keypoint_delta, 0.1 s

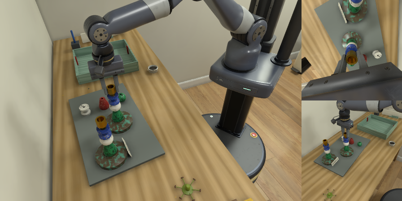R -170 470 596, 0 100 0, -95 0 -32, 31. Base. Camera 663, -4 66 75, 100 6 0

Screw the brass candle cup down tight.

R500501500490499487509500514 B500500500
